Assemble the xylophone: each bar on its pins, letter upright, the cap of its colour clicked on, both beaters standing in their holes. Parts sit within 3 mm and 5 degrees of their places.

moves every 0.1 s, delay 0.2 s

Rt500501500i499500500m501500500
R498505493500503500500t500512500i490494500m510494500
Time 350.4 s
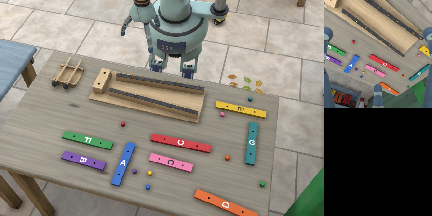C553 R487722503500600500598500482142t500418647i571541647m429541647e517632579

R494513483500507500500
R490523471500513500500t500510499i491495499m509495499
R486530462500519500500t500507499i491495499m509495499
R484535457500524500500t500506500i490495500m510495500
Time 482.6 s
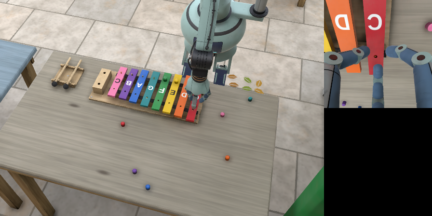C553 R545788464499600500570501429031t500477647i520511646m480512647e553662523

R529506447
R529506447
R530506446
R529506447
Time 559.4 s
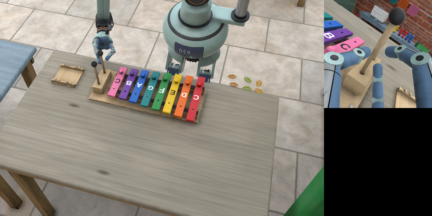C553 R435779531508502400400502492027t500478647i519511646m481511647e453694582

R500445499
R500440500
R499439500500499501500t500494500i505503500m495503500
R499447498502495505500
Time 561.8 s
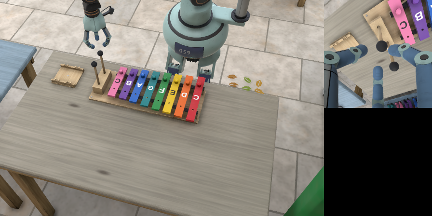C553 R437753523500600500525500403039t500472647i524514647m476514647e503645553

hold
R500502500
R502510496
R504518492t500505500i496498500m505497500
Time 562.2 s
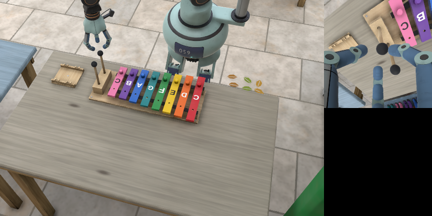C553 R437753523500600500525500403039t500472647i524514647m476514647e503645553

R503520494
R501518498t500505500i496498500m505497500
R500510500t500505500i496497500m505497500
R500503500t500501499i498499499m502499499
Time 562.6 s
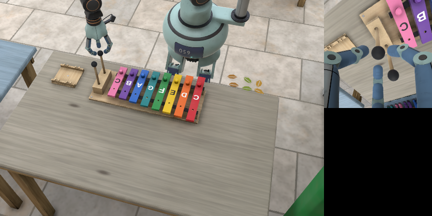C553 R438761521500600500525500403031t500477647i521512647m479512647e500647550

Rt500504499i495497498m505497498
Rt500502499i498499499m503499499
Rt500503499i496498499m504498499
hold
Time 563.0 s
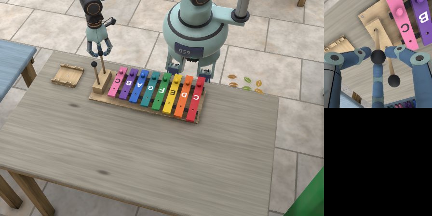C553 R438762521500600500525500403024t500480646i518510646m483510646e500647550

hold
R500500502
R500500503
R501500504
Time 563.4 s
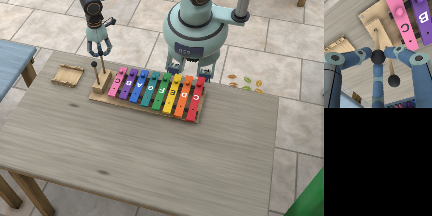C553 R438762521500600500525500403023t500480646i517510646m484510646e500647550

R501500504
R501500503
R500500502
R500500502
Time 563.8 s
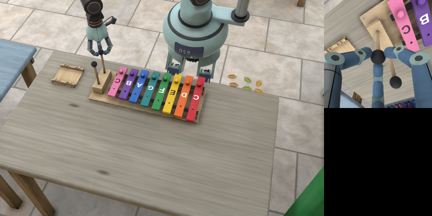C553 R438762523500600500525500403023t500480646i517510646m484510646e500647551

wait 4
Rt500502500i498499499m502498499
Rt500501500i499500500m501499500
Rt500499500i501501500m499501500
Rt500497500i503502500m497502500
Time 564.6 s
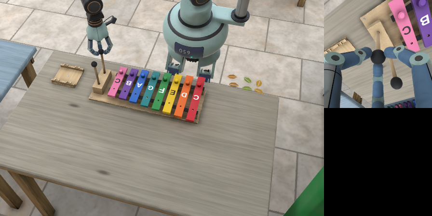C553 R438762523500600500525500403023t500480646i517510646m483509646e500647551

Rt500495500i504502500m496502500
Rt500497500m496502500
Rt500498500m497502500
Rt500498500
R500499500t500496500i503502500m497502500
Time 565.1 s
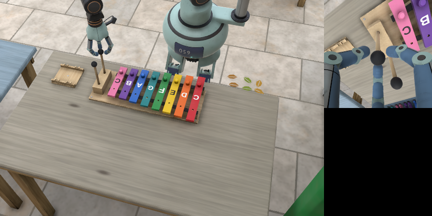C553 R438762523500600500525500403032t500476646i521512646m479512646e500647551

R500496500
R500492500
R500487500
R500483500
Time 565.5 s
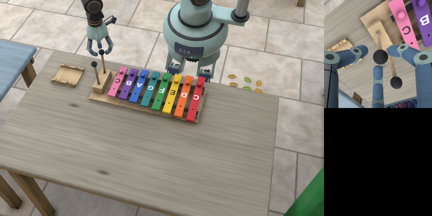C553 R438761523500600500525500403038t500472646i524514646m477514646e501646551

R500483500
R500486500
R500493500
hold
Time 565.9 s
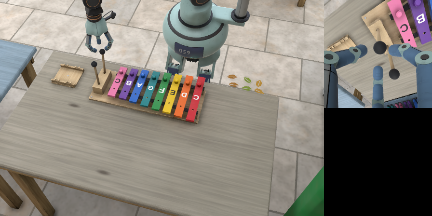C553 R438754523500600500525500403040t500472646i524514646m476514646e504644553

hold
R502510500
R505520500t500504500i496498500m504498500
R504522500
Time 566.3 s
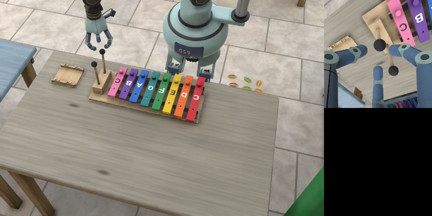C553 R438754523500600500525500403040t500472646i524514646m476514646e504644553

R502518500t500504500m504498500
R500510500t500504500i496498500m504497500
Rt500504500i496498500m504497500
Rt500504500i496498500m503498500
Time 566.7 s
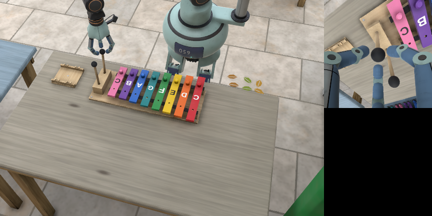C553 R439762523500600500525500403030t500477646i520512646m481511646e501646551

Ri497498499m504498499
Rt500502499i496498498m504498498
Rt500503499i496497498m505497498
hold
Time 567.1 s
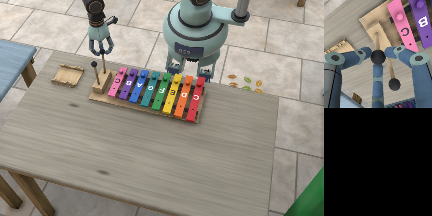C553 R439762523500600500525500403024t500480646i517510646m483510646e501646551

Rm504498499
Rm503498499
R498500499i496498499
R496500498
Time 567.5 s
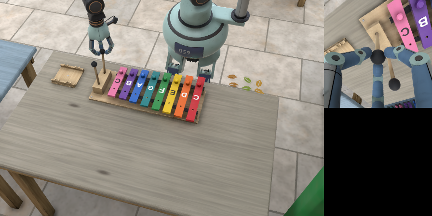C553 R439762523500600500525500403023t500480646i517510646m484509646e501646551

R495500498
R495500498
R496500499
R498500499
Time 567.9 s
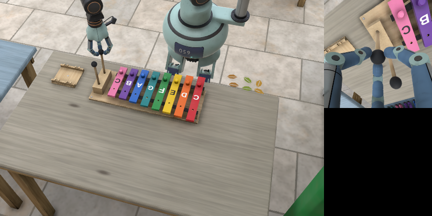C553 R437762522500600500525500403023t500480646i517510646m484509646e500647550

R499500499
R499500500
hold
hold
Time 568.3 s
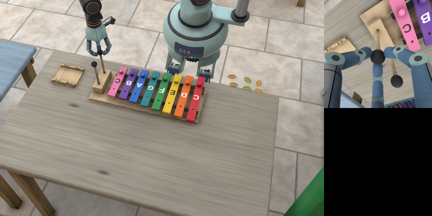C553 R437762522500600500525500403023t500480646i517510646m484509646e499648550

hold
Ri498499499m503499499
Rt500501500i499500500m501500500
Rt500499500i501501500m499501500
Rt500496500i503501500m497501500
Rt500494500i505502500m495502500
Rt500496500i504502500m495503500
hold
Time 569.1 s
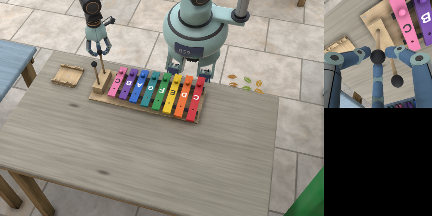C553 R437762522500600500525500403029t500476647i519511646m481510647e499648550

hold
Rt500497500i502502500m498502500
R500496500
R500492500t500498500i502501500
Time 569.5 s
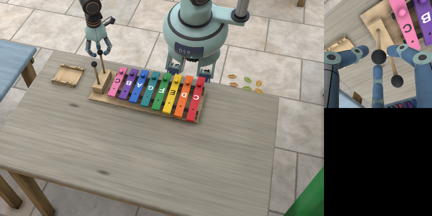C553 R437762522500600500525500403036t500474647i522513646m477513647e499648550

R500486500
R500483500m499500500
R500483500
R500487500
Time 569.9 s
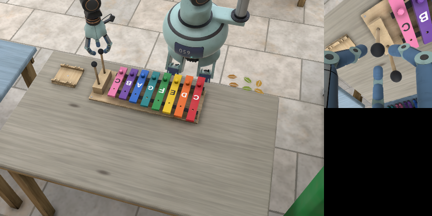C553 R437756522500600500525500403040t500472647i524514646m476514647e502646552

R500493500
hold
hold
R499499500
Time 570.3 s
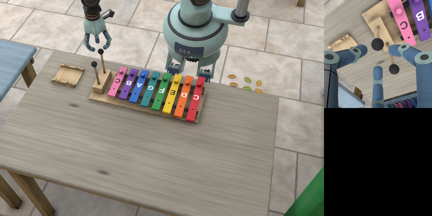C553 R437753522500600500525500403040t500472647i524514646m476514647e503645552

R500496500t500498500i502501500m498501500
R504483502
R510472504t500496500i504502500m497502500
R519474509
R525482513t500497500i503502500m498502500
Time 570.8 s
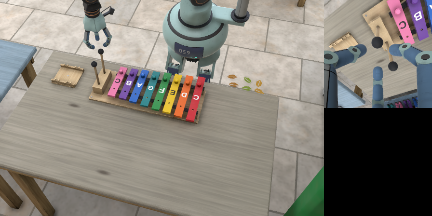C553 R438747523500600500525500403044t500470647i526515647m474515647e507642554

R522491511
R514496507
R507499503
hold
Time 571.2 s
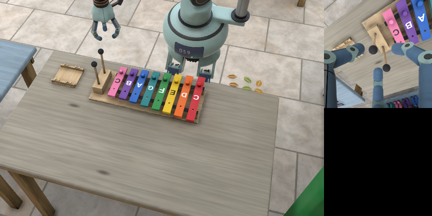C553 R447742527500600500525500403050t500467647i529517647m472517647e516638559

hold
hold
R494504492500496500500t500505500i496498500m504497500
R488509483500490500500
R482515474500483500500i496498500
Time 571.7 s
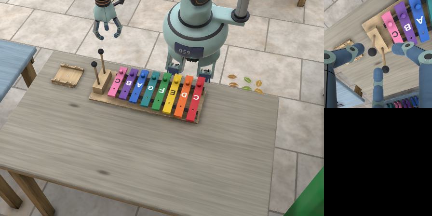C553 R448742527500600500526500403050t500467647i529517647m472517647e516638558

R479518468500477500500t500506498i492495497m508495497
R478518467500475500500t500501500i499499500m501500500
R479517469499476500500
R483514475499482501500t500498501m497502501
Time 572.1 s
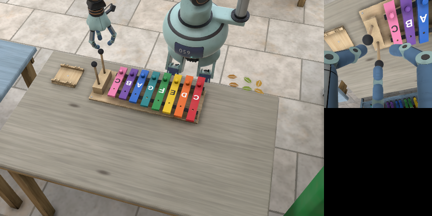C553 R440748516501600500552500414035t500474646i522513645m478512646e505645550

R489510482499489501500
R495505491
R498502498500499500500
hold
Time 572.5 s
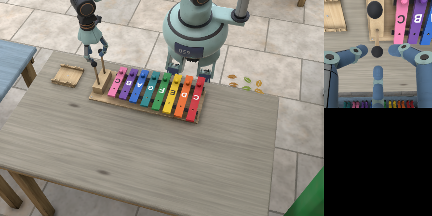C553 R433753506500600500570500429039t500473647i524514646m476514647e498650545

R500499500
R500501499
R500509497
R499518496t500505500i496498500m504497500
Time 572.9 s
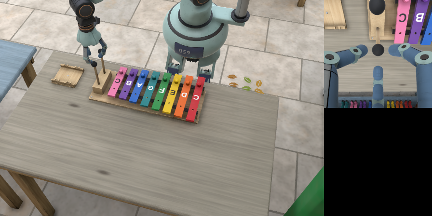C553 R433754505500600500570500429039t500472647i524514646m476514647e498651545

R499520497
R499518499t500505500i496498500m504497500
R500510500t500505500i496498500m504498500
Ri496498500m504498500
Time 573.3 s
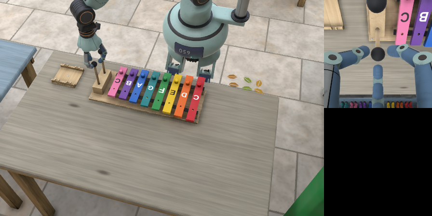C553 R433761504500600500570500429031t500477647i521512646m479512647e495654543

Rt500502499i497498499m503498499
R500500500t500503499i496497498m505497498
Rt500502499i498499499m503499499
Rt500503499i496498499m504498499
